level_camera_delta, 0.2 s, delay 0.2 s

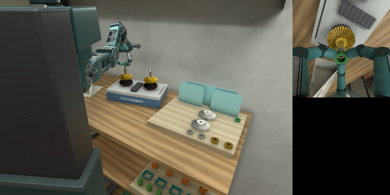R -136 346 1142, 0 100 0, -40 0 -92, 22, tips 0 -19 135, 16 10 136, -17 10 136. Base. Camera 1366, 0 45 89, 100 0 0

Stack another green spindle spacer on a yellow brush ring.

R501545500500500500485t500505497i488495492m512495493 B500500500
